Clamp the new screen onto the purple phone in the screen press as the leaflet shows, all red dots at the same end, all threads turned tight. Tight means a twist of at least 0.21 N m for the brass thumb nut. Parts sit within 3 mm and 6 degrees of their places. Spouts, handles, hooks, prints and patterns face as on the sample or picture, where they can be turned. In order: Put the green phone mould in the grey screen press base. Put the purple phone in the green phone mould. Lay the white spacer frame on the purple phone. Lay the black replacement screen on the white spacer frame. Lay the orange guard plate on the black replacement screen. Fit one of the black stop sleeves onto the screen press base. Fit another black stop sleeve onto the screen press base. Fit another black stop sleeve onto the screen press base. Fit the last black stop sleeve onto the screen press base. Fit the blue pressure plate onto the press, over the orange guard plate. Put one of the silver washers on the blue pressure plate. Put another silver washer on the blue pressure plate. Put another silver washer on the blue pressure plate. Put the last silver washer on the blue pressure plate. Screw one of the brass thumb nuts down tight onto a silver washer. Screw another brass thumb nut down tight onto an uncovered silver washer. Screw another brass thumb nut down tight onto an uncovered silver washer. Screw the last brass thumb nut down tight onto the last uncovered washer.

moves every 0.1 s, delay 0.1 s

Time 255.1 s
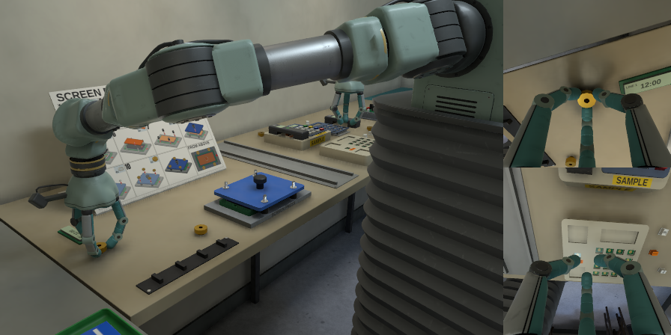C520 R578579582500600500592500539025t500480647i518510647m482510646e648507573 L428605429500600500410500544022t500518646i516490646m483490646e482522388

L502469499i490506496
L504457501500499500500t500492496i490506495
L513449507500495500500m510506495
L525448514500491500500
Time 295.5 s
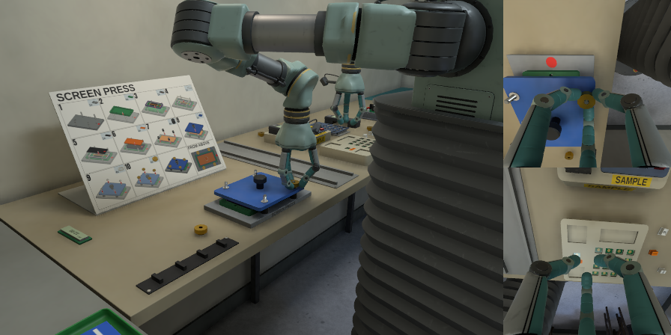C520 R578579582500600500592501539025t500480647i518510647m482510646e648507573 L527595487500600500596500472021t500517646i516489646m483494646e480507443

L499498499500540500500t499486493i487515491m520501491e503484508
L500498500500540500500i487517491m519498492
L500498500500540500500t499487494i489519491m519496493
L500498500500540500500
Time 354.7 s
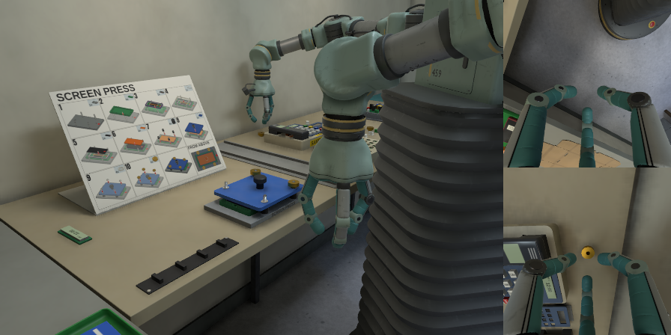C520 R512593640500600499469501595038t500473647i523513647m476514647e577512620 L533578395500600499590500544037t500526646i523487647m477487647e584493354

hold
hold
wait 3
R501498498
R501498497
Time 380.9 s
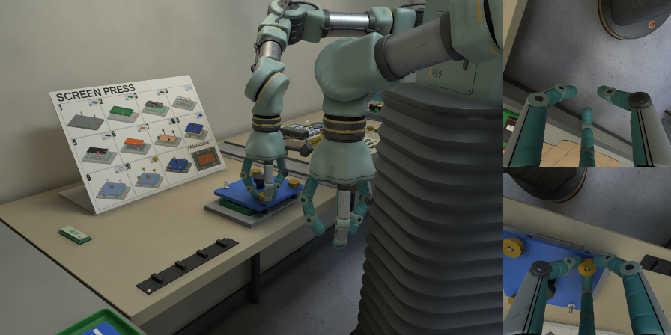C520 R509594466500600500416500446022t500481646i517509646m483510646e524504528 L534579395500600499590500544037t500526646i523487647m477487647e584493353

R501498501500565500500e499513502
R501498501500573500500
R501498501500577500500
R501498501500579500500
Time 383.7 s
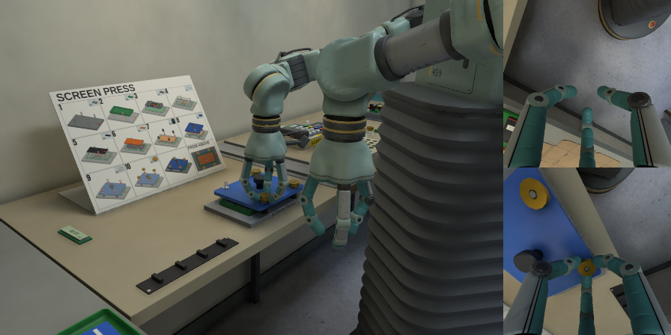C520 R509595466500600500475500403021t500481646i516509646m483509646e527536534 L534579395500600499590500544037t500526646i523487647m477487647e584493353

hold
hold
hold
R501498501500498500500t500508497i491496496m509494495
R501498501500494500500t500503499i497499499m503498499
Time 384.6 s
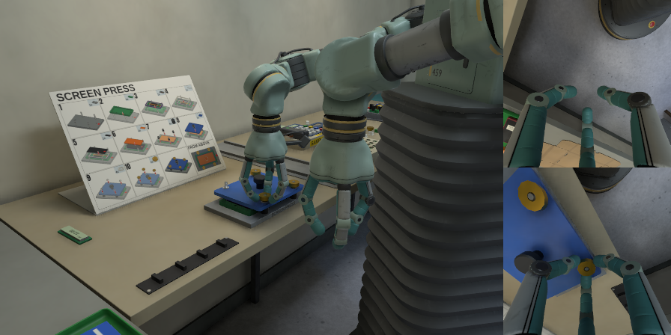C520 R509594466500600500483500401025t500479647i517509646m481509647e527536534 L534579395500600499590500544037t500526646i523487647m477487647e584493353

R501499501500427500500m498502500
R501499502500423500500m498502500
R501498502500422500500i501501500
R501498501500422500500i501501500
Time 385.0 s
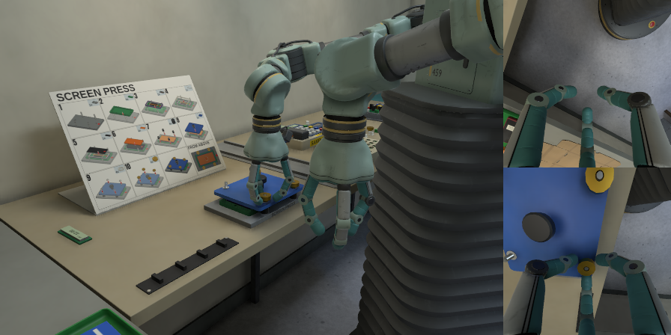C520 R509595466500600500562501421033t500475647i521511646m478512647e525528534 L534579395500600499590500544037t500526646i523487647m477487647e584493353

R501498501500422500500
R501499501500422500500t500499500e497484495
R501499501500422500500
R501499501500421499500
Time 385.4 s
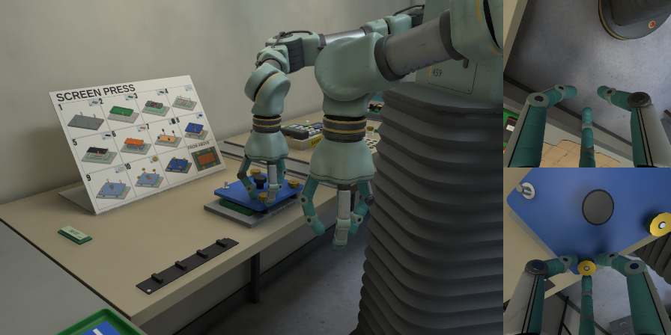C520 R509594466499600500599501484034t500475647i522512646m478512647e524523534 L534579395500600499590500544037t500526646i523487647m477487647e584493353

R501498501500421500500
R501498501500421500500
R501498501500422500500
R501498501500422500500
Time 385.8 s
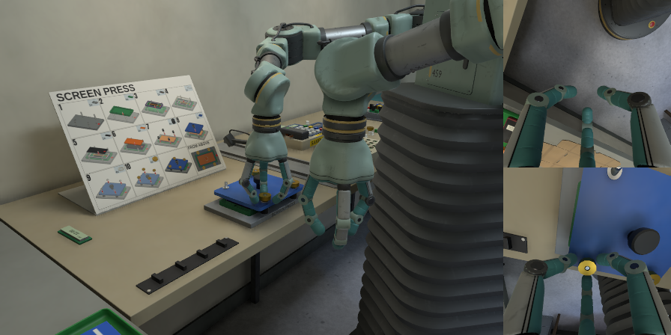C520 R509595466500600500570500571034t500474647i522512646m478512647e524516532 L534579395500600499590500544037t500526646i523487647m477487647e584493353

R501499501500422500500
R501499501500421500500
R501499502500421500500
R501498502500421500500
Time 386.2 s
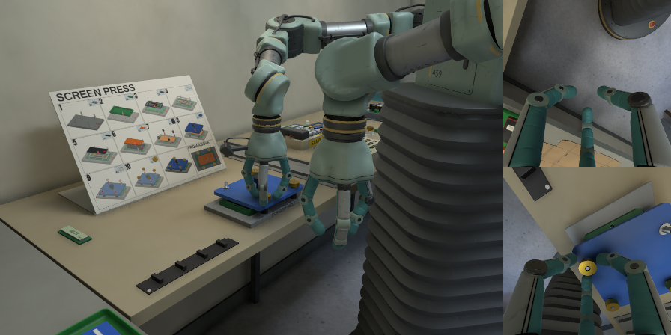C520 R509595465500600500493500600034t500474647i522512646m478512647e523512531 L534579395500600499590500544037t500526646i523487647m477487647e584493353

R501498502500421500500
R501498501500421500500
R501499501500422500500e500495494
R501499501500422500500
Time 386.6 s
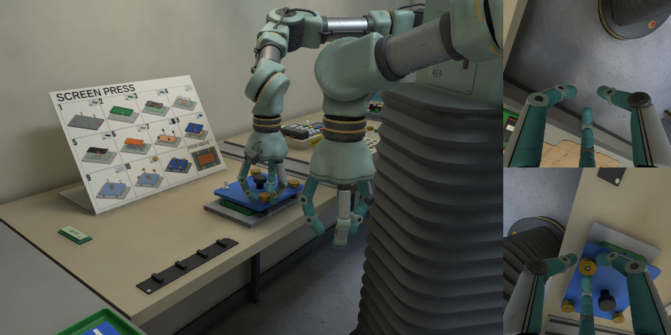C520 R509594466500600500420500560034t500474647i522512646m478512647e524508529 L534579395500600499590500544037t500526646i523487647m477487647e584493353

R501499501500422500500
R501499501500422500500
R501499501500429500500
R501498501500440500500
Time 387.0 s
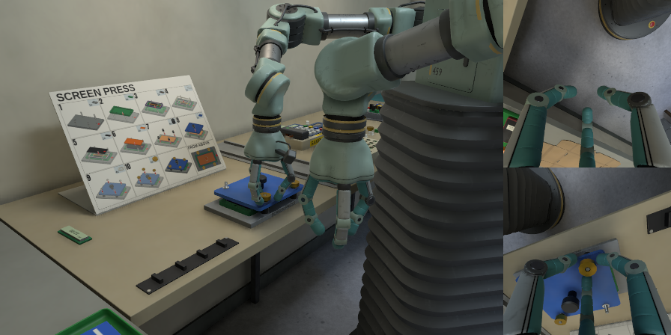C520 R509595466500600500400500491034t500474647i522512646m478512647e524506529 L534579395500600499590500544037t500526646i523487647m477487647e584493353

R501498501500460500500
R501498501500478500500
hold
hold
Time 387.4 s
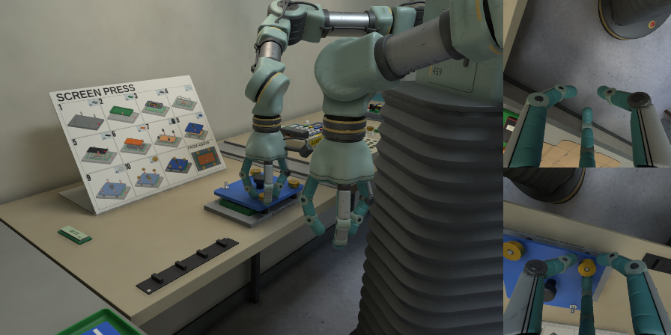C520 R509594466500600500419500441034t500474647i522512646m478512647e524504528 L534579395500600499590500544037t500526646i523487647m477487647e584493353

hold
hold
Rt500504500i497499501m504498500
Rt500505500m505498500
R501499502t500505500i496498500m505498500
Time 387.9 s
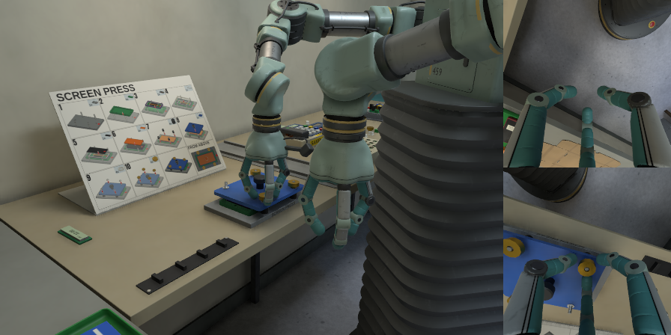C520 R509594465500600500420500440033t500475647i521512646m478512647e524504528 L534579395500600499590500544037t500526646i523487647m477487647e584493353

Rt500505500i495497500m505497500
Rt500505500i495497500m501500500
R501499501t500500499i495497500m500500499
Rt500503499i496498498m505497498
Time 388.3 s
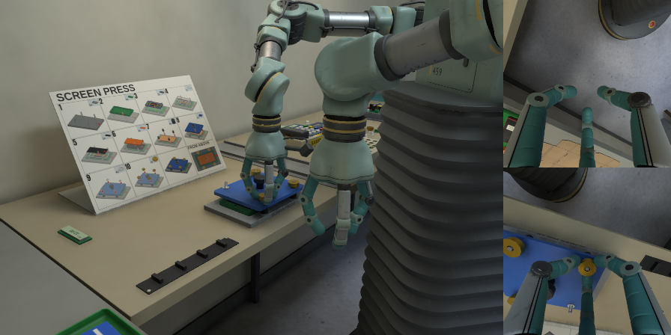C520 R509594466500600500420500440024t500480647i517510647m482511648e524504528 L534579395500600499590500544037t500526646i523487647m477487647e584493353

Rt500507497i492495495m511493495
R501499501500502500500t500509496i490494494m513492494
R501499501500515500500
R501499501500532500500
R501498501500551500500t500508497i490495495m511493495
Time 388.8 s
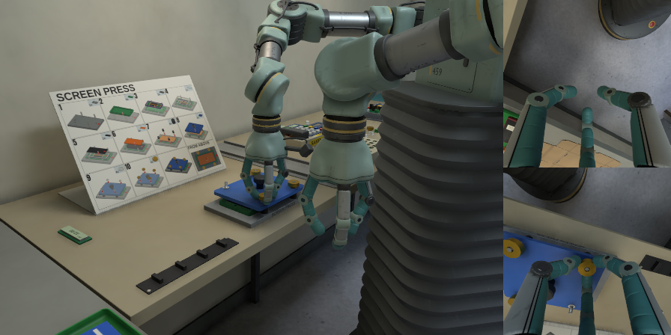C520 R509595466500600500418500443021t500481646i516509647m483510647e524504528 L534579395500600499590500544037t500526646i523487647m477487647e584493353

R501498501500565500500i490497495
R501499501500573500500
R501499501500577500500
R501499501500579500500
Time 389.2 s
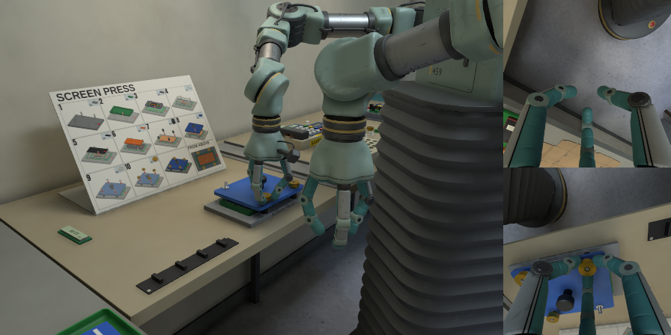C520 R509595466500600500400500500021t500481646i516508646m484511647e524506528 L534579395500600499590500544037t500526646i523487647m477487647e584493353

R501498502500579501500m510491495
R501498502500579501500i488496495e500515506
R502499502500579501500t500509496i487496494m511490494
R502499501499579500500t500511495i485495493m513489493
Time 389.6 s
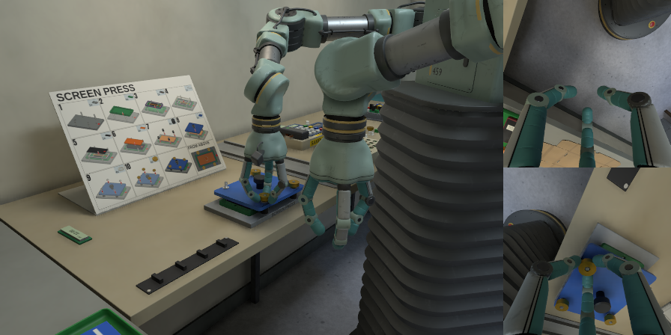C520 R509595466500600500434500575021t500481646i517508646m484510647e524509530 L534579395500600499590500544037t500526646i523487647m477487647e584493353

R502499501499579500500t500510496i486496494m511490494
R502499501499579500500i485495493m512489493
R502499501500580500500t500511495m513489492
R502499501500580500500i484495493m513489493
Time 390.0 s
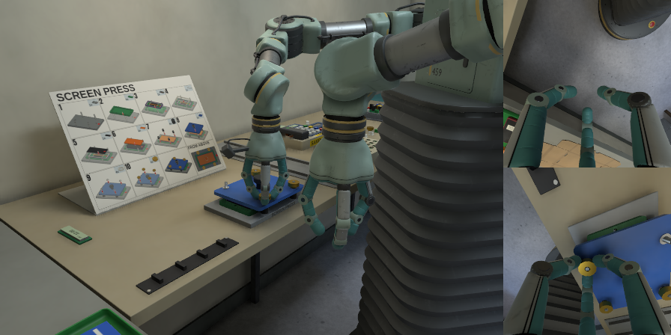C520 R509595466500600500513500599021t500481646i516509646m484510647e524514532 L534579395500600499590500544037t500526646i523487647m477487647e584493353

R502499501500579500500
R502499501500579500500
R502498501500579500500
R502498501500579500500
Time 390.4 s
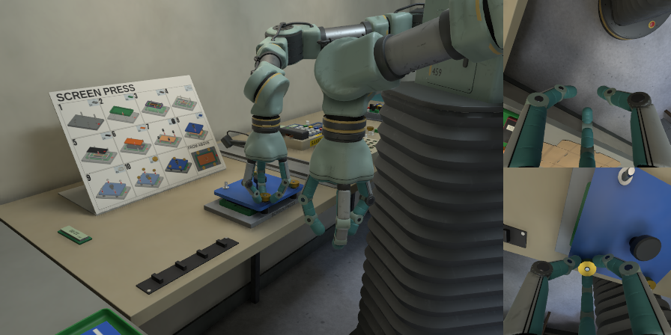C520 R509595466500600500589500546021t500481646i516509646m484510647e524520533 L534579395500600499590500544037t500526646i523487647m477487647e584493353

R502499501500579500500
R502499500500579500500
R502499500500579500500
R502499500500579500500
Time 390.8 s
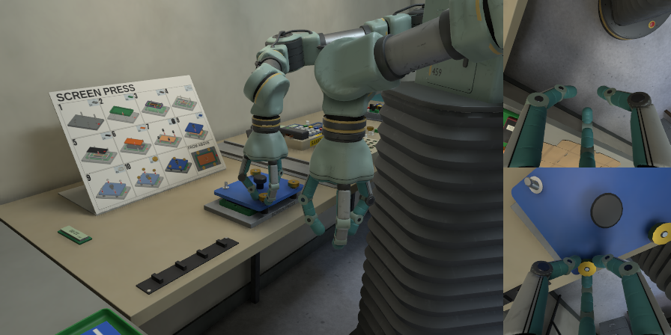C520 R509595466500600500593500463021t500481646i516509646m483509647e525525534 L534579395500600499590500544037t500526646i523487647m477487647e584493353

R502499500500579500500e505525499
R501499500500580500500
R501499500500578500500
R501498500500571501500
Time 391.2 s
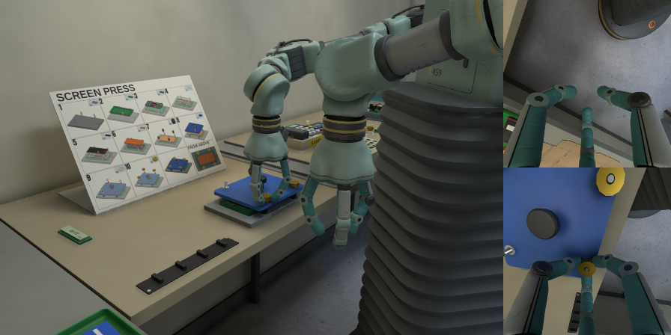C520 R509595466500600500543500410021t500481646i515508646m483509647e526531534 L534579395500600499590500544037t500526646i523487647m477487647e584493353

R501499501500560501500
R501499501500541501500
Rt500510496i488496495m512491494
Rt500508497i490497496m510492495
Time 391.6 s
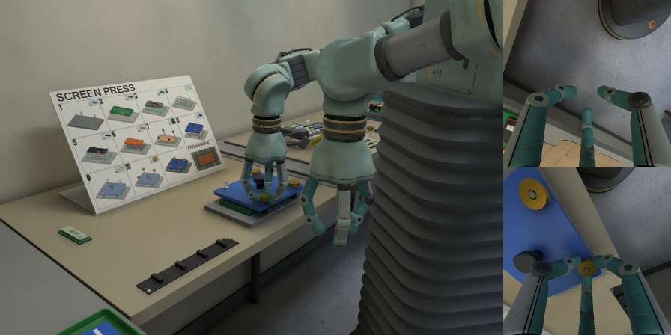C520 R509595466500600500475500403021t500481646i515509646m483509647e527536534 L534579395500600499590500544037t500526646i523487647m477487647e584493353

R501498501499503500500
hold
R501499501
Rt500507497i492498497m508494496
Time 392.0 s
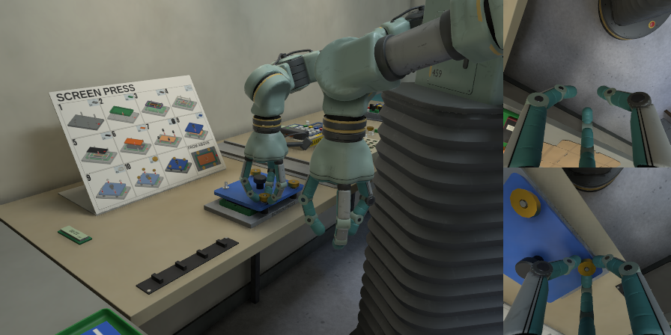C520 R509595466500600500467500405021t500481647i516509647m483509647e528537534 L534579395500600499590500544037t500526646i523487647m477487647e584493353

R501499501500498500500t500502499i497499499m503498499
R501499501500494500500t500499500i501500500m499500500
R501499501500481500500t500498500i502501500m498501500
R501499501500466500500t500497500i503502500m497501500
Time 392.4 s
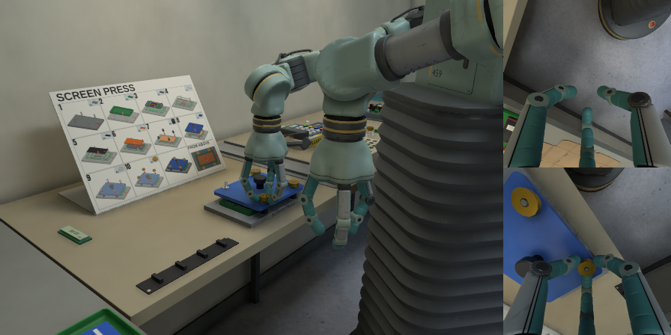C520 R509595466500600500473500404025t500479647i517509647m481510648e527537534 L534579395500600499590500544037t500526646i523487647m477487647e584493353

R501499501500448500500t500496500i504502500m497502500
R501498501500435500500t500496500i505503500m496503500
R501498501500427500500m498502499
R501498501500424500500
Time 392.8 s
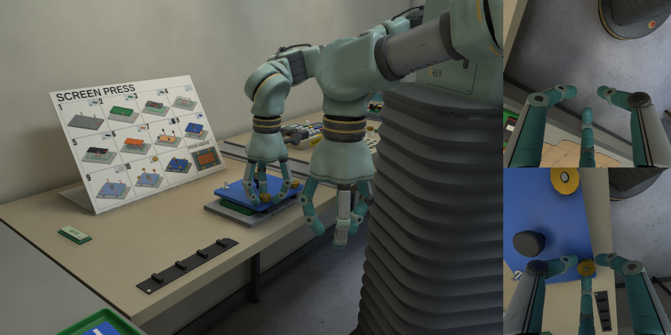C520 R509595466500600500525500403033t500475647i521512647m478512647e526533534 L534579395500600499590500544037t500526646i523487647m477487647e584493353

R501499501500422500500
R500499501500422500500
R501499501500422500500
R501498501500422500500
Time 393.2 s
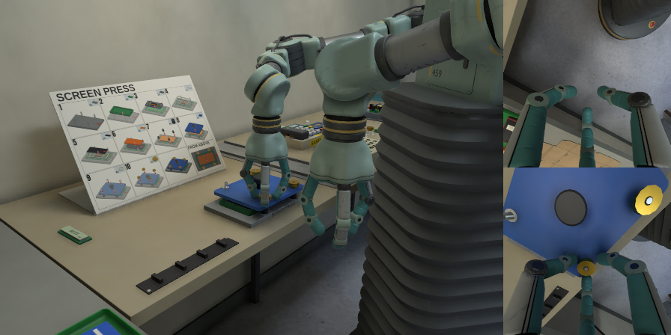C520 R509595466500600500593500463035t500474647i523513647m477512647e525525534 L534579395500600499590500544037t500526646i523487647m477487647e584493353

R501498502500421500500
R501498502500421500500
R501498502500421500500
R501499501500422500500
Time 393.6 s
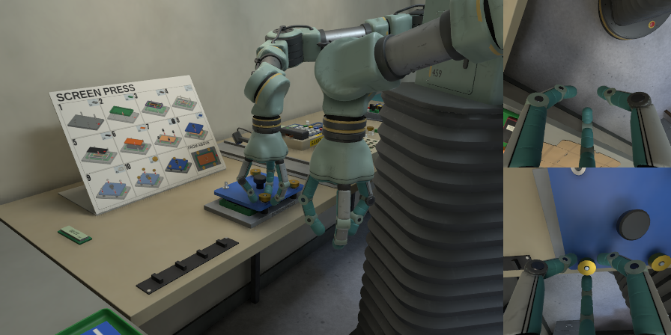C520 R509595466500600500589500546035t500474647i523513647m477512647e524519533 L534579395500600499590500544037t500526646i523487647m477487647e584493353

R501499501500422500500
R501499501500422500500
R501498501500421500500
R501498501500421500500
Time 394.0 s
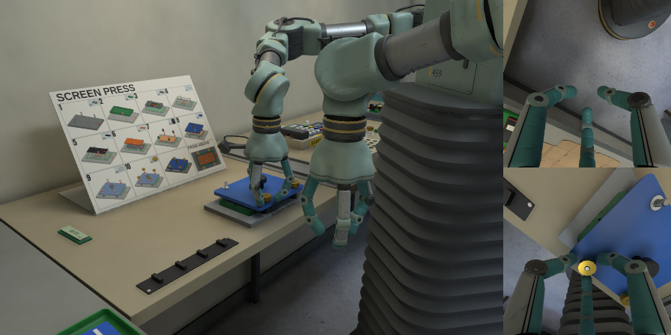C520 R509595466500600500525500597035t500474647i523513647m477512647e524513531 L534579395500600499590500544037t500526646i523487647m477487647e584493353

R501498501500421500500e500491494
R501499501500422500500
R501499501500422500500
R501499501500421500500
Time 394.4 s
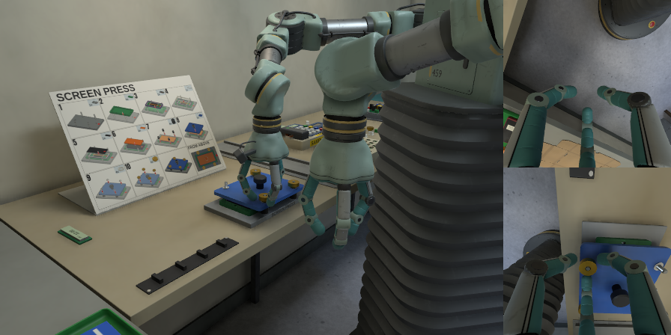C520 R509595466500600500452499588035t500474647i523513647m477512647e523511530 L534579395500600499590500544037t500526646i523487647m477487647e584493353

R500498501500421500500
R501499501500421500500
R501499502500421500500
R501498501500423500500
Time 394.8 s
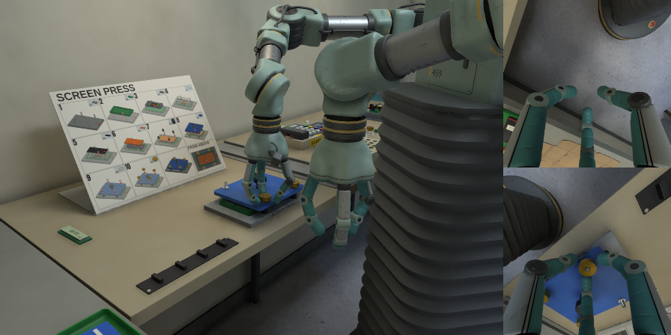C520 R509595465500600500402500522035t500474647i523513647m477512647e524507529 L534579395500600499590500544037t500526646i523487647m477487647e584493353

R501498502500430500500
R501498501500440500500
R501499501500459500500
R501499501
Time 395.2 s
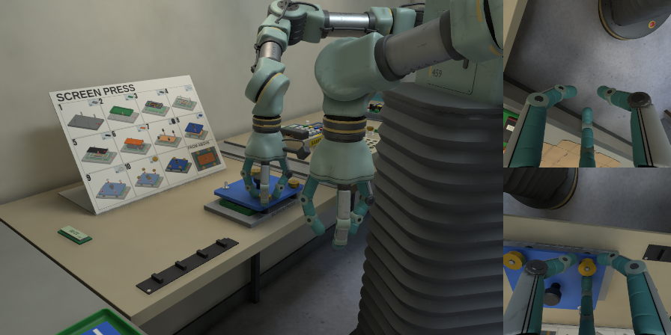C520 R509595466500600500413500451035t500474647i523513647m477512647e524504528 L534579395500600499590500544037t500526646i523487647m477487647e584493353

hold
hold
hold
hold
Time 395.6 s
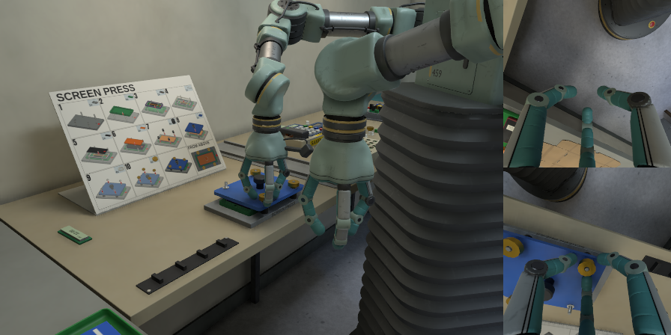C520 R509595466500600500420500440035t500474647i523513647m477512647e524504527 L534579395500600499590500544037t500526646i523487647m477487647e584493353

Rt500505500i496498500m504498500
Rt500506500i495497500
Rt500506500i495497500m505498500
Rt500506500i495497500m505498500
Rt500501500i495497500m505498500
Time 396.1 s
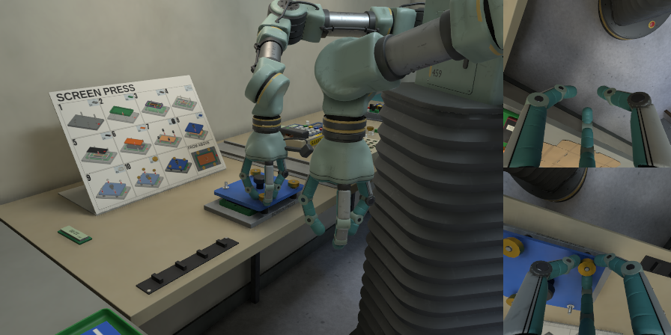C520 R509595466500600500420500440025t500480647i518510647m481511647e524504527 L534579395500600499590500544037t500526646i523487647m477487647e584493353

Rt500502499i499499499m501499499
Rt500507497i492496496m508495496
Rt500513494i486492492m514492492
R501499501500502500500t500514493i484491491m516491491
R501498501500513500500t500511495i487493493m513493493
